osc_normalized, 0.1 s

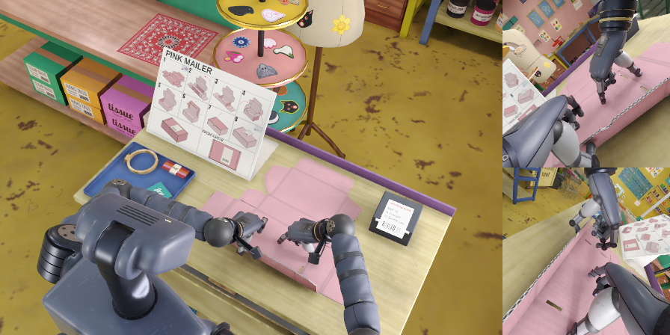R 543 -78 872, 2 1 -100, -1 100 1, 73, tips 15 -13 123, 16 105 124, 6 44 75, -10 40 66, -21 39 60. L 481 34 905, 11 0 -99, -99 5 -11, 32, tips 16 -14 108, 16 -79 108, 6 -44 74, -10 -41 66, -21 -39 59. Base. Camera -199 -405 2190, 54 35 -76, 56 -83 1

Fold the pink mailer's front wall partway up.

[0.000, 0.000, 0.000, 0.000, 0.000, 0.000, -0.20, 0.000, 0.000, 0.000, 0.000, 0.000, 0.000, 0.000, 0.000, 0.000, 0.000, 0.000, 0.000, 0.000, 0.000, 0.000, 0.063, 0.000, -0.013, 0.000, 0.000, 0.000, 0.36, 0.000, 0.000, 0.000, 0.000, 0.000, 0.000, 0.000, 0.000, 0.000, 0.000, 0.000, 0.000, 0.000, 0.000, 0.000, 0.000, 0.000, 0.000]
